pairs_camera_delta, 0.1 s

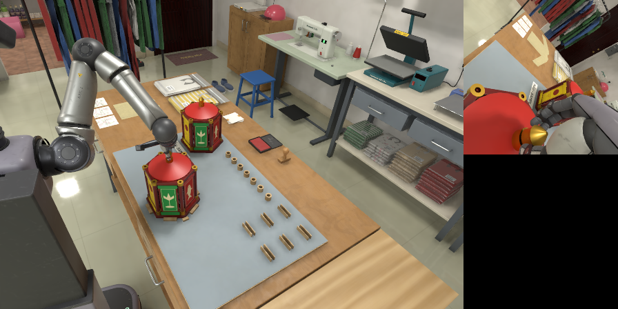R -224 0 1062, 3 75 66, -21 -64 74, 23, tips 13 22 104, 20 57 105, 5 58 105, -8 35 47. Base. Camera 931, 5 -77 -63

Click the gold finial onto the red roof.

position x=+0 y=+0 z=-1 grip=+6 thumb thumb_x=+0 thumb_y=-4 thumb_z=+0 index index_x=+0 index_y=+2 index_z=+0 middle middle_x=+0 middle_y=+2 middle_z=+0 ring ring_x=+0 ring_y=-1 ring_z=+4 | base forward=+0 left=+0 turn_left=+0.0
